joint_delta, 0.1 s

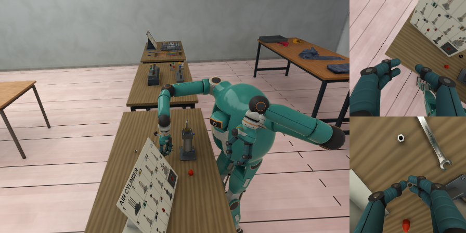R joints 92 38 -81 90 -92 80 38, 474 -45 54, 3 0 -100, -83 -55 -2, 2, tips 0 -9 145, 12 8 146, -12 11 146. L joints 131 121 -88 127 -77 94 -47, 332 422 336, 42 8 -90, 16 -99 -1, 30, tips 0 24 146, 12 -23 147, -12 -23 147. Torso joints 481. Base. Camera 778 973 940, -30 -81 -51, -93 36 -3

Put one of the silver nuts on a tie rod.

R523580523635489498507498t500504498i500498499m500495498 L500500500500500500500499t500501500i500500500m500500500
